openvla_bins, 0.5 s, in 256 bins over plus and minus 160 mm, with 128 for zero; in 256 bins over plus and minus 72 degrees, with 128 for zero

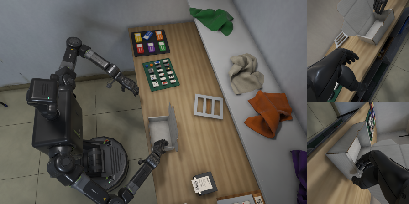R 68 317 1377, 53 31 79, -14 -89 44, 26, tips 14 27 124, 21 68 126, 4 68 125, -13 67 122, -28 69 110. L -170 -66 1459, 0 48 88, -94 -30 17, 78, tips 15 0 124, 21 -93 126, 4 -93 125, -13 -94 122, -27 -94 108. Base. Camera 2234, 3 -47 -88

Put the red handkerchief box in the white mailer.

97 143 71 134 118 168 115 128 118 128 128 137 128 128 138 128 128 138 128 128 137 128 129 128 128 128 128 128 208 128 128 128 128 128 128 128 128 128 128 128 128 128 128 128 128 128 128
